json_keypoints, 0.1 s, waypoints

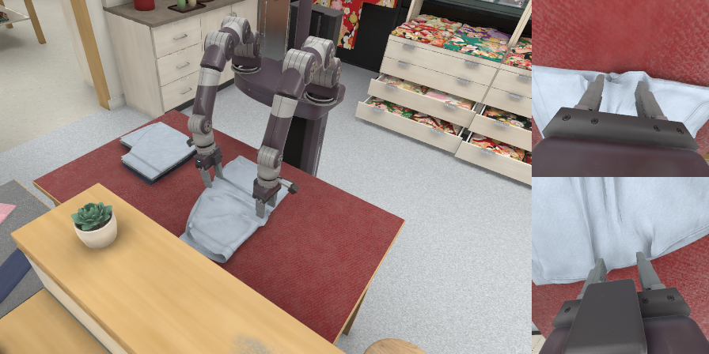R 506 44 44, -3 20 -98, 99 13 0, 55. L 495 279 42, -1 0 -100, 100 4 -1, 55. Base. Camera 1186 767 907, -62 -44 -65, -62 78 5
{"right": {"points": [508.8, 19.7, 161.7, 468.6, 38.8, 44.1, 543.0, 48.3, 44.1]}, "left": {"points": [496.3, 280.0, 162.5, 532.3, 280.8, 42.0, 457.5, 278.1, 42.9]}, "base": [0.0, 0.0, 0.000]}

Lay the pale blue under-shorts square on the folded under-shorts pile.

{"right": {"points": [515.4, -0.6, 159.7, 474.0, 30.1, 45.8, 542.9, 42.6, 45.6]}, "left": {"points": [496.7, 284.1, 163.3, 531.1, 285.2, 43.1, 461.3, 283.2, 43.4]}, "base": [0.0, 0.1, 0.000]}
